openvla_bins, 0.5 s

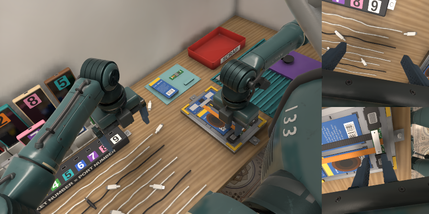R 207 59 715, 18 62 77, 64 52 -57, 24. L -88 67 657, 16 63 76, 76 -57 32, 110. Base. Camera 655, -16 -63 -76

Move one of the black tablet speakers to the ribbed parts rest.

127 138 125 127 127 129 55 128 128 128 128 128 128 255 128 128 128
